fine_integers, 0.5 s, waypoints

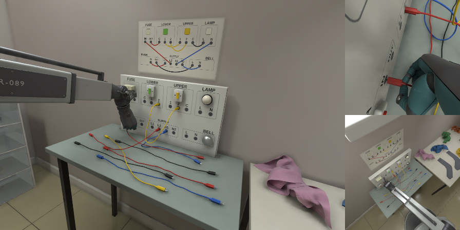R 705 318 843, 29 65 -71, 14 -76 -64, 0, tips 16 41 101, 20 52 101, 7 32 77, -8 29 70, -16 30 60. Base. Camera 239 -446 1191, 70 65 -29, 70 -71 8
70518,31814,84299,-23933,-340,-4136,0,1564,4059,10144,1992,5243,10144,665,3222,7661,-840,2893,7002,-1644,2979,5978,0,0,0

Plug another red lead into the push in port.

71490,32178,84356,-23933,-432,-4154,0,1943,5160,9625,2267,4273,9476,667,3189,7149,-831,2839,6437,-1644,3079,5778,29,41,0
